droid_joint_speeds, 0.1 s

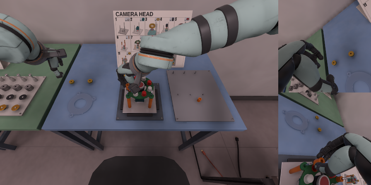R joints 117 45 -96 121 -123 52 -129, 400 45 175, 0 0 -100, 64 77 0, 8, tips 13 27 104, 20 46 105, 5 49 105. L joints 92 91 -76 133 96 -95 116, 447 284 203, 0 -1 -100, -94 -34 0, 25, tips 13 -13 91, 13 -66 91, 5 -36 63. Torso joints 251. Base. Head 0 48. Camera 131 1 509, 58 0 -82, 0 -100 0

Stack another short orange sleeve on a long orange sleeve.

[0.02, -0.03, -0.02, 0.06, -0.19, 0.06, 0.13, 1.00, 0.000, 0.000, 0.000, 0.000, 0.000, 0.000, 0.000, 0.000, 0.000, 0.00, 0.00, 0.00, 0.00, 0.00, 0.00, 0.00, 0.69, 0.000, 0.000, 0.000, 0.000, 0.000, 0.000, 0.000, 0.000, 0.000, 0.000, 0.000, 0.000, 0.00, 0.00, 0.00]
